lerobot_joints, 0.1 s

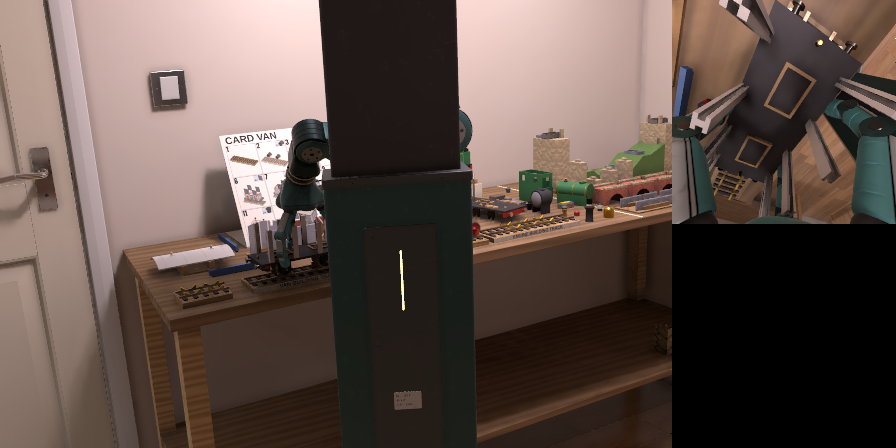R joints -103 -26 125 -39 -89 -104, 110 173 60, 0 1 -100, -91 -43 0, 110, tips 0 -70 153, 52 30 153, -53 31 152. Torso joints 774. Base. Camera -1217 78 436, 97 2 -24, 0 -100 -7
{"j1.pos": -103.3, "j2.pos": -26.1, "j3.pos": 124.7, "j4.pos": -39.1, "j5.pos": -88.8, "j6.pos": -104.3, "grip.pos": 75, "thumb_x.pos": 0.0, "thumb_y.pos": -69.8, "thumb_z.pos": 152.5, "index_x.pos": 51.5, "index_y.pos": 29.8, "index_z.pos": 152.6, "middle_x.pos": -53.0, "middle_y.pos": 30.6, "middle_z.pos": 152.4, "t1.pos": 773.7, "forward.pos": 0.0, "left.pos": 0.0, "turn_left.pos": 0.0}

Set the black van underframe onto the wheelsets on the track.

{"j1.pos": -103.1, "j2.pos": -26.2, "j3.pos": 124.6, "j4.pos": -38.9, "j5.pos": -88.5, "j6.pos": -104.4, "grip.pos": 78, "thumb_x.pos": 0.0, "thumb_y.pos": -72.7, "thumb_z.pos": 152.6, "index_x.pos": 54.5, "index_y.pos": 31.3, "index_z.pos": 152.9, "middle_x.pos": -55.9, "middle_y.pos": 32.1, "middle_z.pos": 152.7, "t1.pos": 773.6, "forward.pos": -0.1, "left.pos": 0.0, "turn_left.pos": 0.0}
